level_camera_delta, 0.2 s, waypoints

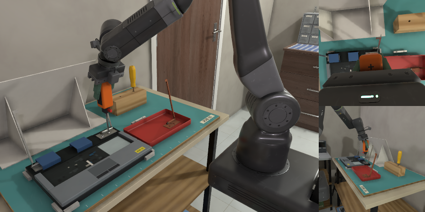R -199 323 783, -29 92 27, 67 0 74, 42. Base. Camera 1325, 0 43 90, 100 1 0

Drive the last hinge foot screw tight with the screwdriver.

R500508500499500499490 B500500500
